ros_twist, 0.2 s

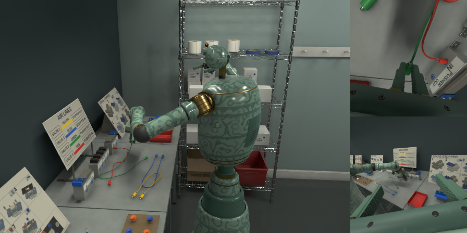R 382 -312 457, 37 91 -17, 93 -37 1, 110. L 515 259 85, 31 -6 -95, 76 62 21, 14. Base. Camera -651 1444 834, 55 -77 -34, -81 -58 0

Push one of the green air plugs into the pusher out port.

right_twist: {linear: {x: 0.000, y: 0.000, z: 0.000}, angular: {x: 0.00, y: 0.00, z: 0.00}}
right_gripper: {position: 0.110}
left_twist: {linear: {x: 0.083, y: -0.037, z: 0.002}, angular: {x: -0.17, y: -0.30, z: 1.58}}
left_gripper: {position: 0.000}
cmd_vel: {linear: {x: 0.000, y: 0.000}, angular: {z: 0.00}}
